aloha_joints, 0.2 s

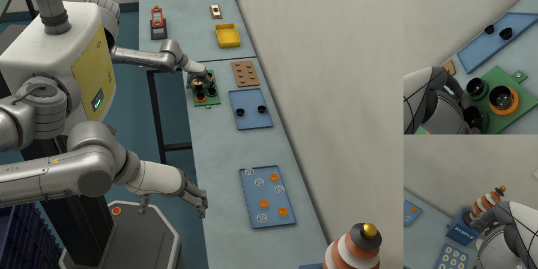R joints 78 122 -72 131 -82 46 -158, 418 -377 1241, 5 1 -100, 98 18 5, 104, tips 9 -10 133, 25 112 135, 7 113 135, -11 113 131. L joints -37 33 8 121 24 -47 18, 310 529 823, 4 1 -100, -97 -23 -4, 20, tips 15 -24 122, 17 -73 123, 7 -49 68, -11 -47 60. Torso joints 835. Base. Camera 577 -823 1920, -14 69 -71, 99 16 -3
[-0.638, 0.578, 0.148, 2.118, 0.413, -0.827, 0.316, 0.20, 0.015, -0.024, 0.122, 0.017, -0.073, 0.123, 0.007, -0.049, 0.068, -0.011, -0.047, 0.060, 1.355, 2.138, -1.261, 2.287, -1.435, 0.812, -2.766, 1.00, 0.009, -0.010, 0.133, 0.025, 0.112, 0.135, 0.007, 0.113, 0.135, -0.011, 0.113, 0.131, 0.835, 0.000, 0.000, 0.000]

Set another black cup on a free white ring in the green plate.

[-0.635, 0.579, 0.147, 2.117, 0.413, -0.828, 0.316, 0.05, 0.015, -0.030, 0.121, 0.018, -0.068, 0.122, 0.007, -0.049, 0.068, -0.011, -0.047, 0.060, 1.354, 2.138, -1.261, 2.287, -1.435, 0.812, -2.766, 1.00, 0.009, -0.010, 0.133, 0.025, 0.112, 0.135, 0.007, 0.113, 0.135, -0.011, 0.113, 0.131, 0.835, 0.000, 0.000, 0.000]
